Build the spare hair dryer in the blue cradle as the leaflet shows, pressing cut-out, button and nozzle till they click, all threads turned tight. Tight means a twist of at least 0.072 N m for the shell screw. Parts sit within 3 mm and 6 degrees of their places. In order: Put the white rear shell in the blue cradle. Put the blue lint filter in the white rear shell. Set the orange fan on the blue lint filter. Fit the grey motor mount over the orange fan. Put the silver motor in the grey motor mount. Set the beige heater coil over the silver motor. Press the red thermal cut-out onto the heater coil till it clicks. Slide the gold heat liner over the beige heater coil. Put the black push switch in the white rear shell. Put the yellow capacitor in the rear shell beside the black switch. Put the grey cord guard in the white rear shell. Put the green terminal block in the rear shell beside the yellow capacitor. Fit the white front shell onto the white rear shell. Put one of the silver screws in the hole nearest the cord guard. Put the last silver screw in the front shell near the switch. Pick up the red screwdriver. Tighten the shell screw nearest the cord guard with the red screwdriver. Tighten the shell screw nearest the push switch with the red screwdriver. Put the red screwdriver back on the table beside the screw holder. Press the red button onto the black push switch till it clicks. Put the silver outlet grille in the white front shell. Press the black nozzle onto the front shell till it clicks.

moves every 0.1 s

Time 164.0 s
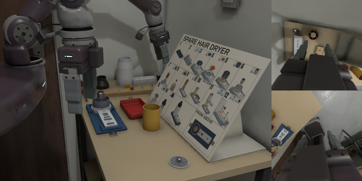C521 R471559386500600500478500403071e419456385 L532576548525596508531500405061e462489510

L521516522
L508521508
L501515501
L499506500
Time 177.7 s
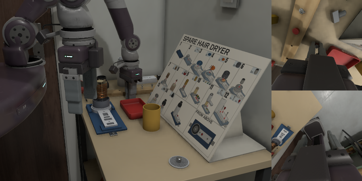C521 R471560386500600500478500403071e418458385 L495606508500600500556500417014e464487497

L500486500
L499472499
L491462492
L484458484
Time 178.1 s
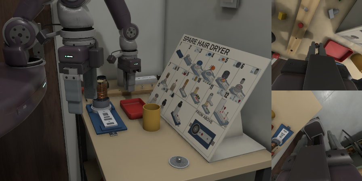C521 R471560386500600500478500403071e418458385 L493594506501600500556500417014e458479495

L477460477
L473465473
L471467471
L470468470
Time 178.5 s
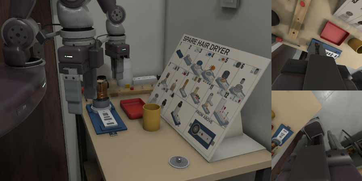C521 R471560386500600500478500403071e418458385 L482578494501600500556500417014e442466486

L470468470
L471471471
L475485475
L481500481
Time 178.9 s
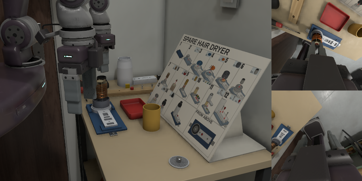C521 R471559386500600500478500403071e418458385 L470569482500600500556500417014e426459480

L489510490
L497514497
L499510499500501500500
L499505500
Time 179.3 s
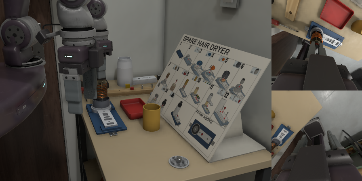C521 R471560386500600500478500403071e418458385 L469574481500600500555500417014e428460479

hold
hold
hold
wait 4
L500502500
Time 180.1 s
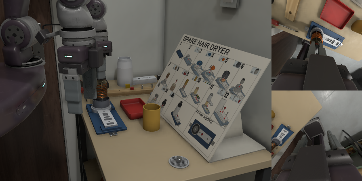C521 R471560386500600500478500403071e418458385 L469574481500600500555500417014e429460479

L500504500
L500504500
L499504500
L499502500
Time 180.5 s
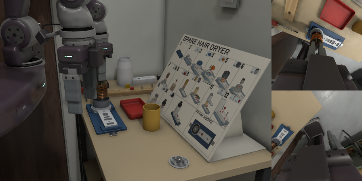C521 R471560386500600500478500403071e418458385 L469576481500600500555500417014e430461479

hold
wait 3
L499504500
L499506500
L499508500
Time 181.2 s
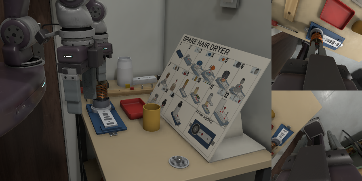C521 R471559386500600500478500403071e418458385 L469576481500600500555500417014e430461479

L499510500
hold
L499509500499500501500
L499507500
